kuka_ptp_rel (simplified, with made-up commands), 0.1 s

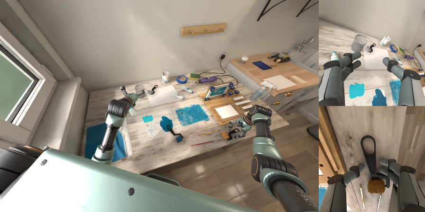R joints 35 21 52 21 -92 138, 561 -409 18, -5 9 -100, -87 -49 0, 34, tips 0 -26 145, 12 25 147, -12 25 146. L joints -5 8 128 0 -62 130, 561 273 234, 87 6 -49, 31 -84 45, 50, tips 0 34 145, 12 -33 146, -12 -33 147. Torso joints 751. Base. Head 14 52. Camera 127 18 726, 60 15 -79, 24 -97 0

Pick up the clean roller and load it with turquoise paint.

R: PTP_REL {A1 0.04, A2 -0.01, A3 -0.07, A4 -0.03, A5 0.01, A6 -0.01}
R: GRIP(34.1)
L: PTP_REL {A1 0.06, A2 0.00, A3 -0.07, A4 0.01, A5 -0.01, A6 -0.01}
L: GRIP(50.4)
